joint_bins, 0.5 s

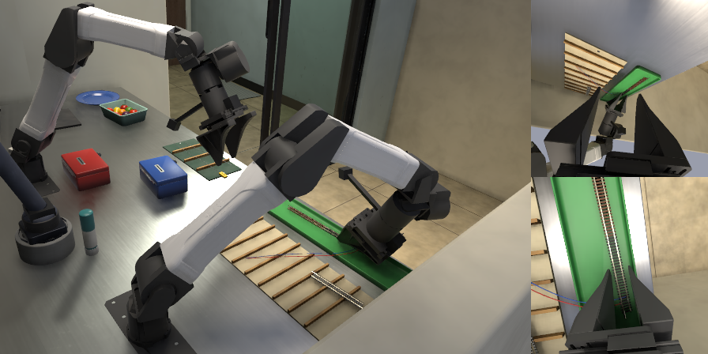R joints -19 49 67 68 64 66, 506 -340 19, 9 43 -90, 99 4 11, 25. L joints 46 29 69 51 73 -21, 374 -77 133, 14 -56 -82, 95 30 -4, 52. Camera -151 -764 574, 60 63 -49, 75 -66 7

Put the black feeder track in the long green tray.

128 124 120 142 133 128 106 128 128 128 128 128 128 177
